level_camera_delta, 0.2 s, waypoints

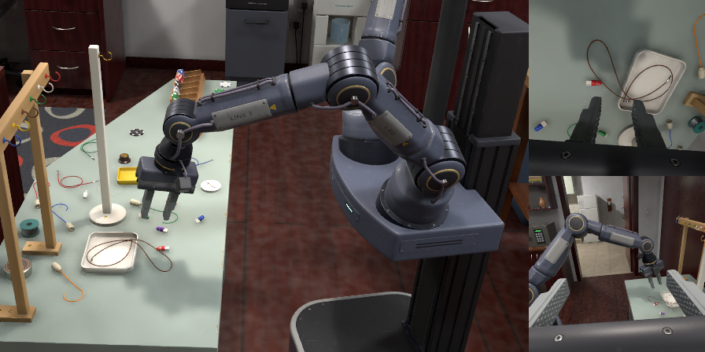R 39 473 1664, -7 7 -100, -100 -2 7, 110. L -182 808 1175, -26 96 7, -93 -24 -27, 34. Camera 924, 2 52 85, 100 -5 0

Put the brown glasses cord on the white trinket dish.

R500500500500500500500 L512524496498490486491
